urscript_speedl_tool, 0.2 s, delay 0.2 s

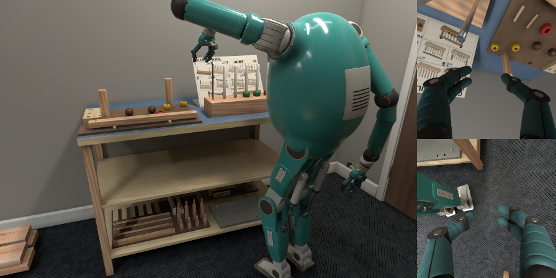R 728 823 1316, -29 94 16, 90 21 38, 39, tips 0 -29 145, 12 28 147, -12 28 147. L -42 155 1512, -30 85 43, -81 0 -58, 52, tips 0 35 145, 12 -34 147, -12 -34 146. Base. Camera 1237, 0 37 93, 100 1 0

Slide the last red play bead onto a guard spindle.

speedl(in_tool([0.000, 0.000, 0.000, 0.00, 0.00, 0.00]), a=5) # right
rq_move(175) # right
set_thumb([0.000, 0.000, 0.000]) # right
set_index([0.000, 0.000, 0.000]) # right
set_middle([0.000, 0.000, 0.000]) # right
speedl(in_tool([0.013, 0.209, 0.179, -0.14, -0.01, -0.18]), a=5) # left
rq_move(148) # left
set_thumb([0.000, 0.000, 0.000]) # left
set_index([0.000, 0.000, 0.000]) # left
set_middle([0.000, 0.000, 0.000]) # left
set_base([0.000, 0.000, 0.00])
